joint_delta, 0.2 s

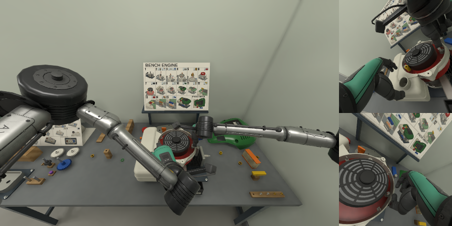R joints 82 46 -99 114 40 -76 90, 476 -128 244, -1 -1 -100, 98 -20 -1, 9, tips 18 30 106, 18 64 108, 6 43 74, -10 40 66, -22 39 60. L joints 101 7 -121 127 47 -107 143, 349 23 274, 31 16 -94, -88 -32 -34, 69, tips 15 -5 124, 24 -89 126, 6 -89 125, -10 -40 66, -21 -39 60. Torso joints 388. Base. Head 0 35. Camera 95 0 702, 80 0 -59, 0 -100 0

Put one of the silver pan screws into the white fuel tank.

R486493494494479505513501t500500500i500500500m500500499r500500499l500500499 L500500500500500500500501t500500500i500500500m500500500r500499500l500500500 B500500500 E500500
